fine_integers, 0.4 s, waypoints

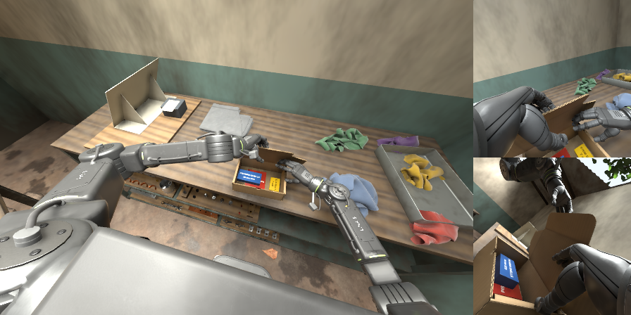R 513 -86 912, 35 63 -70, 33 62 71, 72, tips 12 4 104, 18 88 105, 4 89 105, -10 90 103, -19 85 87. L 481 14 1058, 12 -54 -83, -98 7 -19, 45, tips 13 -11 104, 18 -68 105, 3 -70 106, -11 -71 102, -23 -70 92. Base. Head 15 53. Camera 121 18 1488, 59 15 -79, 25 -97 0
51268,-8618,91177,6617,26436,11081,7226,1200,364,10393,1792,8790,10466,362,8909,10477,-979,9032,10256,-1930,8522,8684,48072,1365,105841,18242,-20778,7417,4529,1299,-1130,10433,1763,-6838,10525,306,-6999,10552,-1109,-7050,10230,-2296,-7000,9198,0,0,0,2536,9188

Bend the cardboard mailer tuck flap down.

51443,-8254,90469,6678,26422,11204,8060,1797,-1403,10060,1800,8927,10387,361,8925,10475,-1043,9028,10261,-2533,8928,8475,45406,948,101650,18647,-24119,5182,4303,1301,-1126,10434,1764,-6777,10525,396,-6601,10438,-1008,-6601,10230,-2299,-6928,9195,5,-4,1,2534,9189
